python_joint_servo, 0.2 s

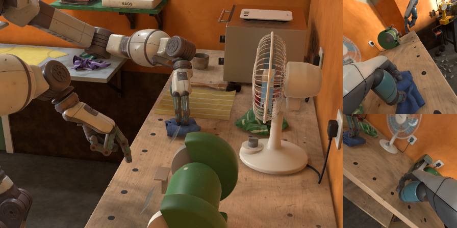R joints 118 71 -113 136 -140 66 -108, 568 -262 952, 0 -9 -100, 100 9 0, 0, tips 45 96 117, 40 136 149, 7 50 80. L joints 64 45 -42 97 87 -65 -42, 715 162 896, 5 -15 -99, -30 94 -16, 37, tips 21 -29 153, 30 -87 155, 6 -87 155. Torso joints 478. Base. Camera 971 -1350 1614, -17 89 -42, 98 19 1
right.servo_j([2.064, 1.233, -1.965, 2.375, -2.436, 1.154, -1.883])
right.gripper.move(0.000)
right.move_thumb(0.045, 0.096, 0.117)
right.move_index(0.040, 0.136, 0.149)
right.move_middle(0.007, 0.050, 0.080)
left.servo_j([1.118, 0.786, -0.736, 1.693, 1.527, -1.131, -0.731])
left.gripper.move(0.037)
left.move_thumb(0.021, -0.029, 0.153)
left.move_index(0.030, -0.087, 0.155)
left.move_middle(0.006, -0.087, 0.155)
torso.move(0.478)
base.move(0.000, 0.000, 0.000)

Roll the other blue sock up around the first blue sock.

right.servo_j([2.064, 1.233, -1.964, 2.375, -2.435, 1.152, -1.884])
right.move_thumb(0.044, 0.096, 0.118)
right.move_middle(0.007, 0.050, 0.081)
left.servo_j([1.182, 0.781, -0.793, 1.694, 1.458, -1.209, -0.658])
left.gripper.move(0.043)
left.move_thumb(0.021, -0.025, 0.153)
left.move_index(0.030, -0.090, 0.155)
left.move_middle(0.006, -0.090, 0.155)
